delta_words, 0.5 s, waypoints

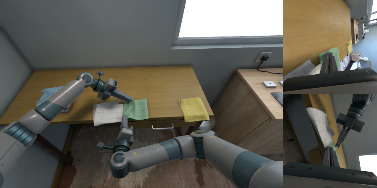R -87 628 381, -4 32 95, 39 -87 31, 2. L -68 618 499, 78 62 4, 62 -79 2, 3. Base. Head -3 49. Camera 1489, 0 75 66, 100 0 0

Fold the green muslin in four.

R left 1 down 3 near 2 tipnear 1 close 2 L left 7 down 2 away 1 ccw 1 tipright 3 open 2 B500500500
